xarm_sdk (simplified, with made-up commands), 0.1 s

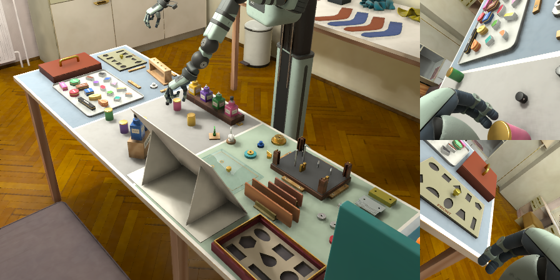R 473 -486 116, 9 -2 -100, 99 -8 9, 24, tips 12 21 105, 20 57 106, 5 58 106, -8 34 55. L 608 208 46, 0 1 -100, -95 32 0, 41, tips 13 -13 104, 20 -66 105, 5 -66 105, -9 -34 55. Base. Camera 1173 1754 942, -35 -75 -56, -91 42 0
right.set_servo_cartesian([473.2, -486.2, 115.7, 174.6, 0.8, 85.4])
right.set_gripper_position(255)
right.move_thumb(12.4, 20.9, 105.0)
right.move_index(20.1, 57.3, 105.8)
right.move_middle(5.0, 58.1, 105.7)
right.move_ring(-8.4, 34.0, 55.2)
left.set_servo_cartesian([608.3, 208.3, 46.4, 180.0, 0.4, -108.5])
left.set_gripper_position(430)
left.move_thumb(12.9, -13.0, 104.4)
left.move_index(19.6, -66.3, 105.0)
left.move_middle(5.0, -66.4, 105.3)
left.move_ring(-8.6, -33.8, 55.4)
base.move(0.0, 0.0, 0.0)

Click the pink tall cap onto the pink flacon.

right.set_servo_cartesian([473.1, -486.2, 115.8, 174.6, 0.8, 85.4])
right.set_gripper_position(259)
right.move_thumb(12.5, 20.7, 105.0)
right.move_middle(4.9, 58.5, 105.7)
right.move_ring(-8.4, 33.8, 54.9)
left.set_servo_cartesian([608.6, 207.9, 38.7, 180.1, 0.4, -108.5])
left.set_gripper_position(337)
left.move_thumb(12.9, -18.0, 104.4)
left.move_index(19.6, -61.3, 105.0)
left.move_middle(5.0, -61.4, 105.3)
left.move_ring(-8.6, -33.7, 55.5)
base.move(0.0, 0.1, 0.0)
